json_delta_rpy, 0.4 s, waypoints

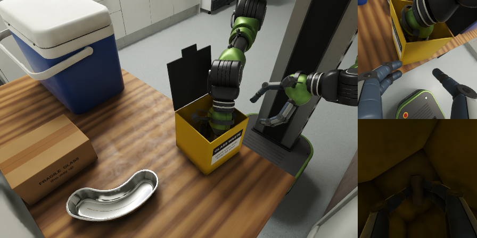R 576 -41 41, 9 -24 -97, -58 -80 15, 19, tips 0 -18 144, 12 18 146, -12 19 146. L 452 52 150, 48 -53 -70, -54 -81 23, 62, tips 0 40 145, 12 -39 146, -12 -39 146. Camera 975 225 632, -49 -49 -72, -69 72 -2

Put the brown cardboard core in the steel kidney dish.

{"right": {"position": {"x": 0.5, "y": 0.6, "z": 82.0}, "grip": 0.03, "thumb": {"thumb_x": 0.0, "thumb_y": 6.2, "thumb_z": -2.3}, "index": {"index_x": 0.0, "index_y": -4.6, "index_z": -1.9}, "middle": {"middle_x": 0.0, "middle_y": -6.0, "middle_z": -1.9}}, "left": {"position": {"x": -0.2, "y": 0.0, "z": 0.0}, "thumb": {"thumb_x": 0.0, "thumb_y": -0.1, "thumb_z": -0.2}, "index": {"index_x": 0.0, "index_y": -0.1, "index_z": -0.1}, "middle": {"middle_x": 0.0, "middle_y": -0.2, "middle_z": 0.0}}}
